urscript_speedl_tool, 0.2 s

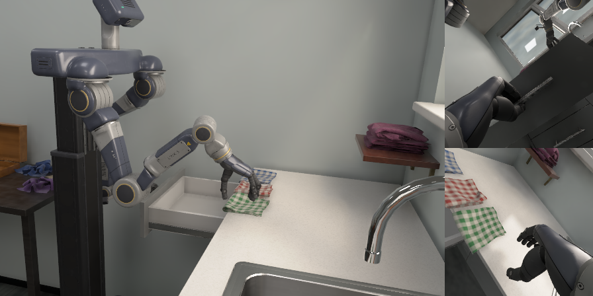R 69 441 1120, 0 100 0, 98 0 19, 65, tips 15 7 124, 21 87 126, 4 86 125, -12 87 122, -28 89 109. L -250 642 1548, 87 43 -24, -40 90 16, 0, tips 17 -42 123, 21 -53 125, 4 -48 124, -12 -52 122, -27 -56 109. Base. Camera 1442, 1 25 97, 100 -5 0

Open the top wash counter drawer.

speedl(in_tool([-0.001, 0.001, 0.001, 0.00, 0.00, 0.00]), a=5) # right
rq_move(83) # right
set_thumb([0.000, 0.000, 0.000]) # right
set_index([0.000, 0.000, 0.000]) # right
set_middle([0.000, 0.000, 0.000]) # right
set_ring([0.000, 0.000, 0.000]) # right
set_little([0.000, 0.000, 0.000]) # right
speedl(in_tool([-0.003, -0.001, -0.005, 0.00, 0.02, -0.03]), a=5) # left
rq_move(255) # left
set_thumb([-0.005, 0.077, 0.031]) # left
set_index([0.007, -0.044, 0.013]) # left
set_middle([0.002, -0.023, 0.006]) # left
set_ring([-0.001, -0.018, 0.003]) # left
set_little([-0.003, -0.019, 0.002]) # left
set_base([0.000, 0.000, 0.00])
